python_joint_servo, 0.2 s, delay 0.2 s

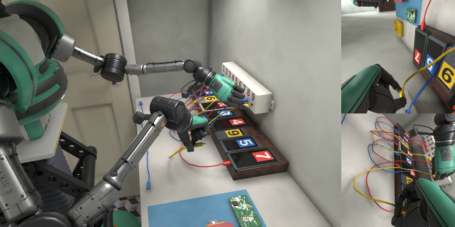R joints 18 42 -27 120 45 -69 -19, 447 -146 969, 21 -14 -97, 56 83 0, 0, tips 18 39 106, 19 54 108, 6 44 69, -10 41 62, -21 40 56. L joints 50 14 -47 69 63 -37 -92, 663 -33 1016, 83 -12 -55, 14 99 0, 3, tips 16 -34 125, 15 -61 127, 7 -44 65, -10 -42 58, -22 -41 53. Torso joints 362. Base. Camera 273 -641 1418, 18 83 -52, 97 -25 -6
right.servo_j([0.313, 0.735, -0.477, 2.093, 0.779, -1.204, -0.330])
right.gripper.move(0.000)
right.move_thumb(0.018, 0.039, 0.106)
right.move_index(0.019, 0.054, 0.108)
right.move_middle(0.006, 0.044, 0.069)
right.move_ring(-0.010, 0.041, 0.062)
right.move_little(-0.021, 0.040, 0.056)
left.servo_j([0.876, 0.240, -0.823, 1.211, 1.103, -0.642, -1.608])
left.gripper.move(0.003)
left.move_thumb(0.016, -0.034, 0.125)
left.move_index(0.015, -0.061, 0.127)
left.move_middle(0.007, -0.044, 0.065)
left.move_ring(-0.010, -0.042, 0.058)
left.move_little(-0.022, -0.041, 0.053)
torso.move(0.362)
base.move(0.000, 0.000, 0.000)

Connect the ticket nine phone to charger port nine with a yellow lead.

right.move_thumb(0.019, 0.043, 0.104)
right.move_index(0.020, 0.050, 0.106)
right.move_middle(0.006, 0.044, 0.070)
right.move_ring(-0.010, 0.041, 0.061)
right.move_little(-0.022, 0.040, 0.055)
left.servo_j([0.901, 0.228, -0.816, 1.159, 1.188, -0.664, -1.703])
left.gripper.move(0.000)
left.move_thumb(0.015, -0.042, 0.122)
left.move_index(0.017, -0.051, 0.123)
left.move_middle(0.007, -0.044, 0.066)
left.move_ring(-0.010, -0.042, 0.059)
